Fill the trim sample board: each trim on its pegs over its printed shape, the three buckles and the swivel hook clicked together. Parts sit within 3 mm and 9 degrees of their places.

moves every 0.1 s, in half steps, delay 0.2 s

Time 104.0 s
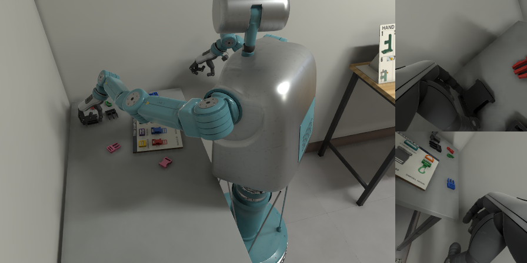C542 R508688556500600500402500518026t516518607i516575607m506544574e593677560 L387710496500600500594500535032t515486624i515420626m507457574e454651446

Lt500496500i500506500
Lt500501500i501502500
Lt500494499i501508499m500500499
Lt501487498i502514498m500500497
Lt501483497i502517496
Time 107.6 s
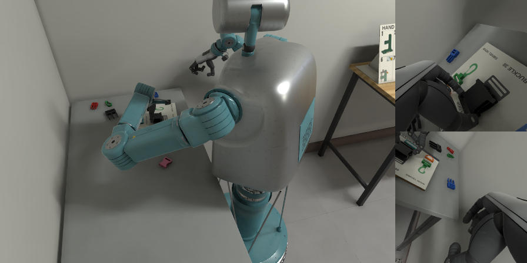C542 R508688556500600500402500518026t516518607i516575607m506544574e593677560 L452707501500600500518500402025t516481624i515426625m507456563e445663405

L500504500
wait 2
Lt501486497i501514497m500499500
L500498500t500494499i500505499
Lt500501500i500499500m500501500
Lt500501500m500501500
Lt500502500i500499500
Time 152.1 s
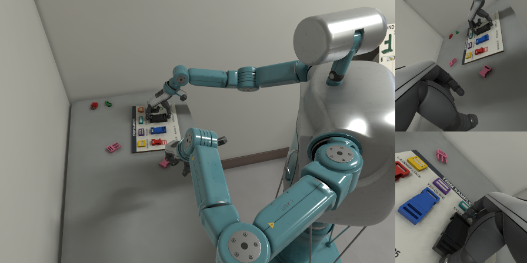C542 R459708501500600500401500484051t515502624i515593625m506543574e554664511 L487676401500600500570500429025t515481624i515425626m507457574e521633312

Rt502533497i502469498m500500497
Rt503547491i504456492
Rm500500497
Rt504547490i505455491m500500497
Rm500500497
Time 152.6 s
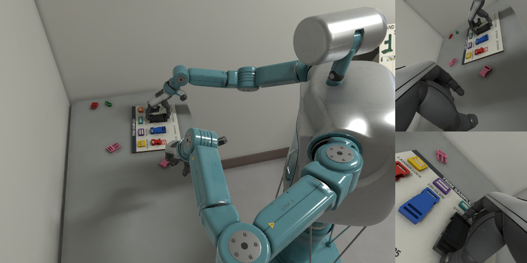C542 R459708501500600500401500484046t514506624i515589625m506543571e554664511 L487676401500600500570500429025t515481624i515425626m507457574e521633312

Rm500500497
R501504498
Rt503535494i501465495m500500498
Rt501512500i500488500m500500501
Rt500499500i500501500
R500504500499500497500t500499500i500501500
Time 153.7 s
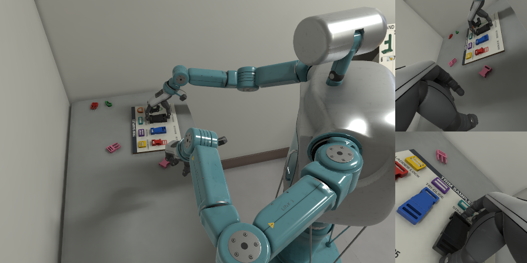C542 R459708501500600500401500484051t515502624i517594625m506543569e554664511 L487676401500600500570500429025t515481624i515425626m507457574e521633312

Ri498500500m500500504
Rt501502501i499496501m500500503
Rt501513501i500487502m500501500
Rt501525501i501476502m500500497
Rt501534498i501467500
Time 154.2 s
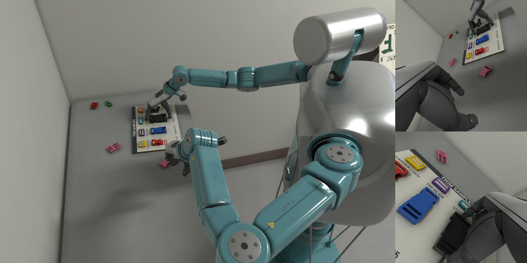C542 R459708501500600500401500484057t515498625i515596626m506543573e554664511 L487676401500600500570500429025t515481624i515425626m507457574e521633312

R502504501t501525499i501475500m500500497
R502496501t501519499i501482500m500500497
R502486501t501513500i501487500m500500497
R500470500t500491499i500506498m500500505
R505460498t500490498i500507498
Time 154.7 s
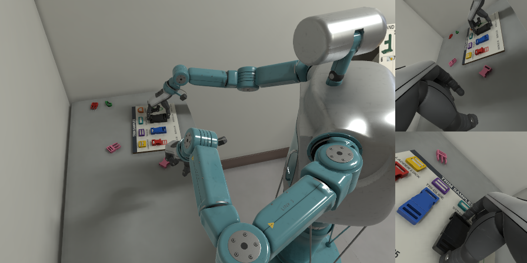C542 R459707501500600500401500484047t515505625i515590627m506544568e554664511 L487676401500600500570500429025t515481624i515425626m507457574e521633312

R522460493500498500500t500490498i500507498
R540464489t500496499i500503499
R566462481500496500500t500500501i500500501
R588454474500494500500t500502501i500499501e556514552
R599450472498494499500
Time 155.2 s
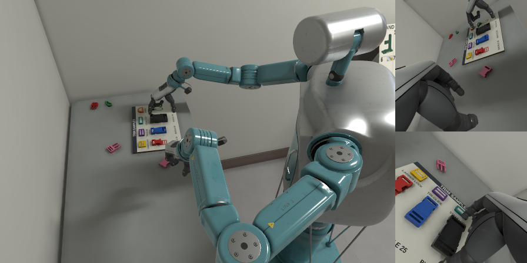C542 R465698499500600500401500483060t515496624i515597625m506544574e557664515 L487676401500600500570500429025t515481624i515425626m507457574e521633312

R604448469499494497500t500501500i500499500
R607448468499492497500
R604446469499492497500
R597450473499494497500
R585458475499494497500
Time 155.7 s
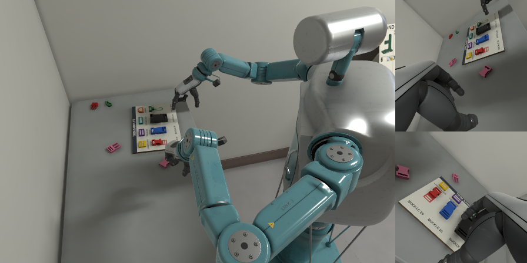C542 R495683491499600500403499476058t515497625i515596626m506544574e575667530 L487676401500600500570500429025t515481624i515425626m507457574e522633312

R560470481
R536480489
R517490495
hold
hold
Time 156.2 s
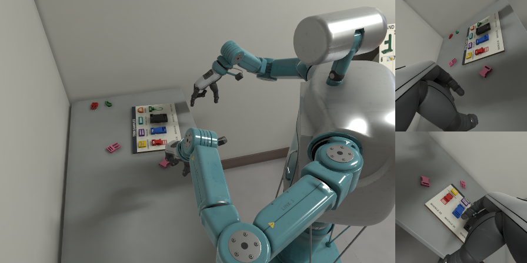C542 R509676487500600500403500474058t515497625i515596626m506544574e579665534 L487676401500600500570500429025t515481624i515425626m507457574e522633312

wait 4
R498500499
hold
hold
hold
B502499503
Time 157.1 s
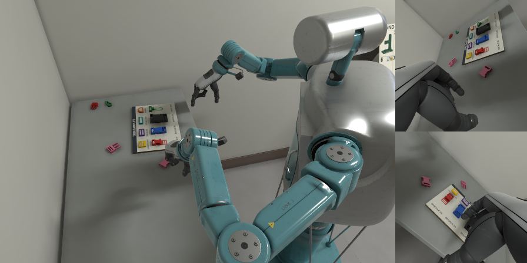C542 R509676487500600500403500474058t515497625i515596626m506544574e579665534 L487676401500600500570500429025t515481624i515425626m507457574e522633312

B508496514
B517493528
B525490541
B531488553
B536486562
B540484568
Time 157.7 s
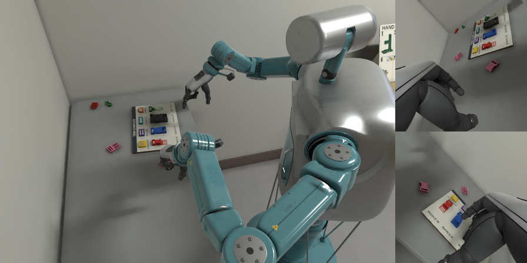C542 R498675482500600500406500466058t515497625i515596626m506544574e564665535 L483676395500600500576500435025t515481624i515425626m507457574e524633309

B542484570
B542485570
B539485567
B535486560
B529488550
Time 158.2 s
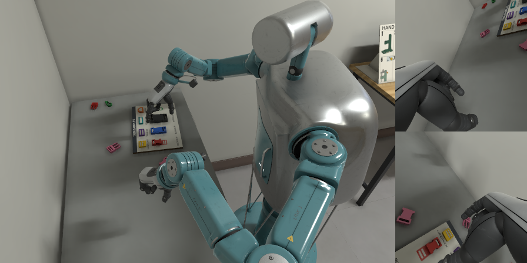C542 R460676458501600500419500441058t515497625i515596626m506544574e504665526 L471676370500600500591500459025t515481624i515425626m507457574e536633299

B523491539
B515494526
B506498512
hold
hold
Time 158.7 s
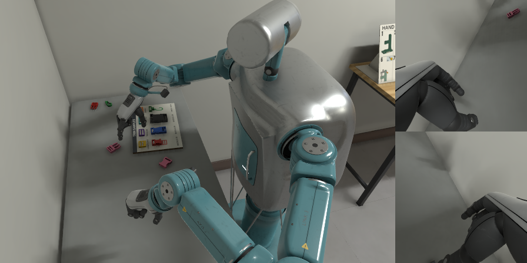C542 R443676442501600500429501429058t515497625i515596626m506544574e481665517 L467676356500600501596500473025t515481624i515425626m507457574e541633296

hold
hold
hold
hold
Rt500499500i500501500
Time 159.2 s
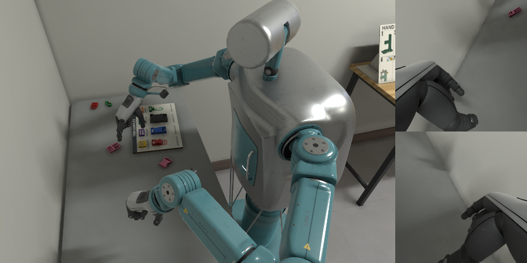C542 R444676441501600500430500429058t515497625i515596626m506544574e481665517 L468676356500600500596500474025t515481624i515425626m507457574e542633296

Rt500497500i500504500
Rt500494499i500507499
Rt500492498i500507498
hold
Rt500496499
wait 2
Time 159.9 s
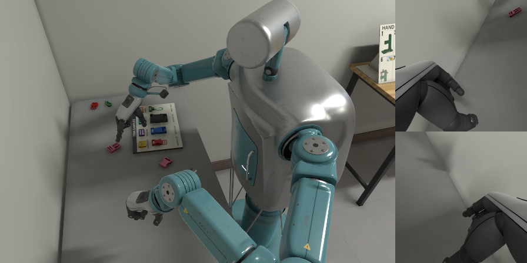C542 R443676441501600500430500429070t515488623i515602625m506544574e481665517 L468676356500600500596500474025t515481624i515425626m507457574e542633296

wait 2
R497502508500502500500t500509502i500496501
R491506518502506501500t500515502i500491501
R483512534502512501500t500515499i500490500
R475518553500518500500t500512494
R466524573500524500500t500511487i500498497
R458528589500530500500t501511485i500494490
